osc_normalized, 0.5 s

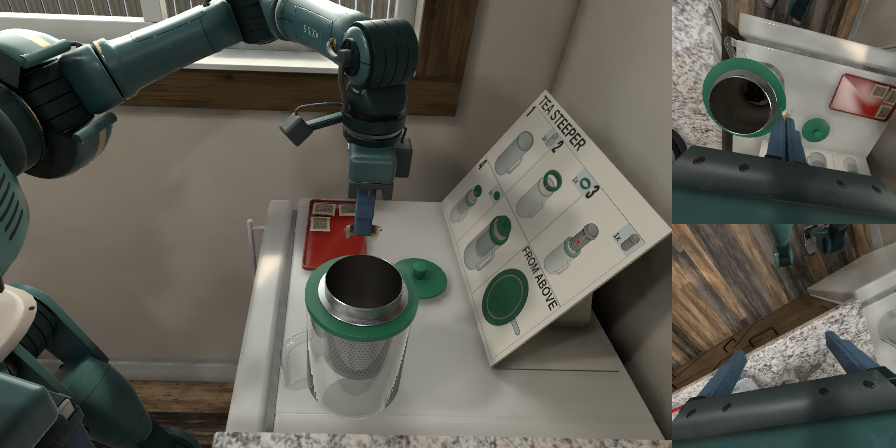R 370 -190 250, 0 0 -100, 0 100 0, 110. L 479 233 232, -1 -1 -100, -26 96 0, 1. Base. Camera 570 -236 592, -21 77 -61, 96 29 4

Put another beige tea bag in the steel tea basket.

[0.000, 0.000, 0.000, 0.000, 0.000, 0.000, -1.00, 0.104, -0.355, 0.036, 0.000, 0.000, 0.000, 1.00, 0.000, 0.000, 0.000]
